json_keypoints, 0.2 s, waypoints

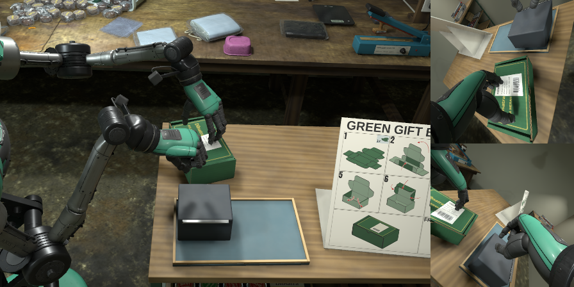R 511 -121 972, 32 0 -95, 95 -3 32, 5, tips 15 32 124, 16 62 125, 6 44 74, -10 40 66, -21 39 60. L 590 75 907, -3 12 -99, -54 84 12, 80, tips 15 1 125, 21 -94 125, 4 -94 125, -13 -95 121, -28 -96 107. Base. Camera 288 -811 1639, 28 72 -64, 94 -32 6
{"right": {"points": [473.3, -121.7, 1086.0, 499.3, -120.8, 968.2, 523.3, -121.7, 976.2], "thumb": [15.2, 32.2, 124.3], "index": [15.8, 61.7, 125.3], "middle": [6.4, 43.6, 74.4], "ring": [-9.7, 40.0, 66.3], "little": [-21.4, 39.2, 59.5]}, "left": {"points": [594.0, 60.6, 1025.9, 563.3, 117.0, 912.8, 617.2, 33.3, 900.8], "thumb": [15.1, 1.1, 124.6], "index": [20.9, -94.5, 125.5], "middle": [3.7, -94.1, 125.0], "ring": [-12.7, -95.1, 121.4], "little": [-27.7, -95.7, 106.7]}, "base": [0.0, 0.0, 0.000]}

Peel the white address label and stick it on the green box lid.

{"right": {"points": [475.2, -121.1, 1085.1, 500.9, -120.5, 967.3, 525.0, -121.4, 975.3], "thumb": [15.2, 31.7, 124.3], "middle": [6.3, 43.7, 73.7], "ring": [-9.8, 40.0, 65.8], "little": [-21.3, 39.3, 59.5]}, "left": {"points": [596.7, 58.9, 1017.1, 562.5, 119.2, 906.0, 618.5, 31.7, 890.9], "thumb": [15.2, 1.2, 124.4], "index": [21.0, -93.9, 125.3], "middle": [3.7, -104.2, 126.0], "ring": [-12.7, -95.1, 121.3], "little": [-27.9, -95.3, 106.9]}, "base": [0.0, 0.2, 0.000]}
